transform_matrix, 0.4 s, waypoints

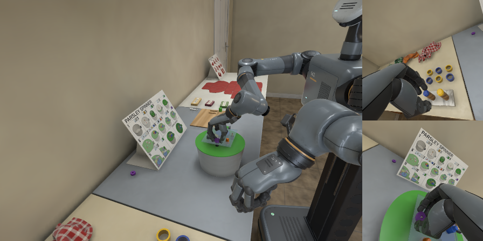R 538 98 172, 0 1 -100, 86 -51 0, 17, tips 16 29 123, 25 63 124, 6 63 124, -14 43 57. L 475 519 288, 0 -1 -100, -97 -25 1, 23, tips 16 -27 124, 25 -67 125, 6 -67 125, -13 -40 66. Base. Camera 565 834 662, 15 -87 -47, -99 -13 -7
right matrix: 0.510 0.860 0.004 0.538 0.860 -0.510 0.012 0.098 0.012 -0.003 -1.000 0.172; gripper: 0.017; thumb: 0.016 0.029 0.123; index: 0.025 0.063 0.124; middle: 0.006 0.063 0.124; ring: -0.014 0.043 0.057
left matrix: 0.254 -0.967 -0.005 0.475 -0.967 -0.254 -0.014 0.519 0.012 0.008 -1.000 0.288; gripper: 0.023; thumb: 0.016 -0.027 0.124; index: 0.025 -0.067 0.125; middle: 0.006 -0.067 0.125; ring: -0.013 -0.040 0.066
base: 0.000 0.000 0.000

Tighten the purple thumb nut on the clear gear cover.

right matrix: 0.520 0.854 0.004 0.539 0.854 -0.520 0.007 0.096 0.008 0.000 -1.000 0.173; gripper: 0.024; thumb: 0.017 0.026 0.123; index: 0.025 0.067 0.124; middle: 0.006 0.067 0.124; ring: -0.014 0.041 0.057
left matrix: 0.254 -0.967 -0.005 0.475 -0.967 -0.253 -0.013 0.518 0.011 0.008 -1.000 0.289; thumb: 0.017 -0.027 0.124; ring: -0.013 -0.041 0.066
